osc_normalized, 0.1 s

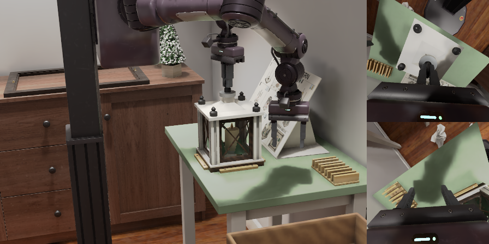R 461 -289 133, 0 0 -100, -89 45 0, 66. L 354 -45 263, 0 0 -100, -41 91 0, 7. Base. Camera -124 -1646 682, 19 93 -31, 98 -21 -4

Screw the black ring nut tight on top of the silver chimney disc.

[0.000, 0.000, 0.000, 0.000, 0.000, 0.000, -0.21, 0.000, 0.000, 0.000, 0.000, 0.000, -0.330, 1.00, 0.000, 0.000, 0.000]
